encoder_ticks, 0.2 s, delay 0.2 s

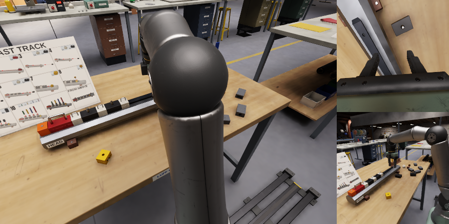R joints -5 12 -23 89 5 80 88, 501 -114 974, 0 1 -100, -96 28 0, 60. Torso joints 311. Base. Head -30 41. Camera 6 108 1331, 66 -37 -66, -49 -87 0
1990,2190,1785,3059,2109,2953,3047,60,311,0,0,2048,1711,2514

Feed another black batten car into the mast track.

2037,2121,1705,3163,2087,2917,3238,60,311,0,0,2048,1711,2514
